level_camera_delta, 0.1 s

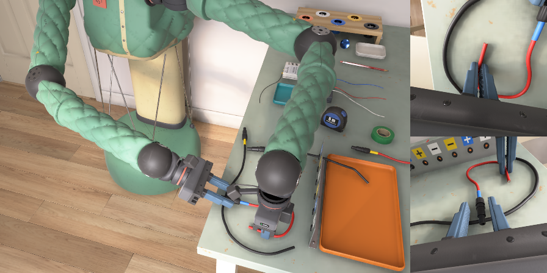R 59 742 566, 89 37 -27, -29 1 -96, 32. L 138 749 469, 0 100 0, 39 0 92, 5. Camera 761, 0 69 73, 100 1 0

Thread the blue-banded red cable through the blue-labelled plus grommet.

R507503497500500500500 L500501500500500500495
